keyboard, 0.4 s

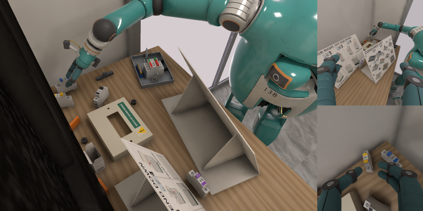R -281 614 592, -59 78 -20, -6 20 98, 33, tips 0 -26 145, 12 25 147, -12 24 147. L 472 326 188, -82 40 41, 45 0 89, 126, tips 0 75 145, 12 -74 147, -12 -74 147. Base. Camera 739, 5 78 62, 100 -7 0

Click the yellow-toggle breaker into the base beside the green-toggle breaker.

R> a29 f13 s22 i9 q6 j7
